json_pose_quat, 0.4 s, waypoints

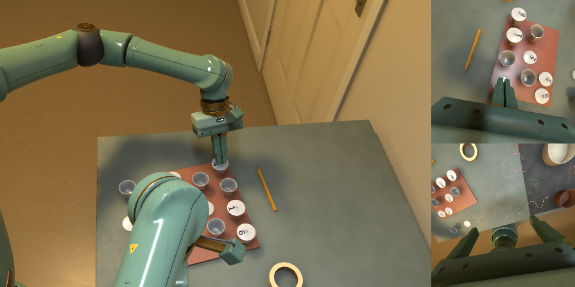R 466 -94 281, 0 0 -100, 0 -100 0, 110. L 598 289 62, 12 -49 -87, -97 -25 0, 2. Camera 463 -356 951, 11 61 -79, 99 -8 8
{"right": {"position": [0.466, -0.094, 0.281], "rotation": [0.000, 1.000, 0.000, -0.001], "gripper": 0.110}, "left": {"position": [0.598, 0.289, 0.062], "rotation": [0.161, 0.764, -0.591, 0.204], "gripper": 0.002}}

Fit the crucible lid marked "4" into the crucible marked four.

{"right": {"position": [0.465, -0.094, 0.281]}, "left": {"position": [0.597, 0.289, 0.062], "gripper": 0.022}}
